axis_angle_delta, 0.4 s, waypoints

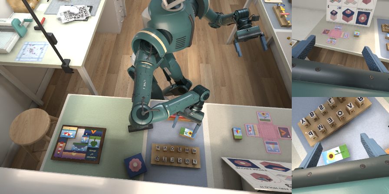R 357 -365 80, 7 -62 -78, -99 -12 1, 90. L 446 131 254, 68 -65 -34, -73 -64 -22, 110. Base. Camera 389 -701 907, -31 40 -86, 81 58 -2

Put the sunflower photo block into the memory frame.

right position: 2.6 2.4 -2.0; rotation: -0.21 -0.07 0.97 8.8
base: 0.0 0.0 0.0
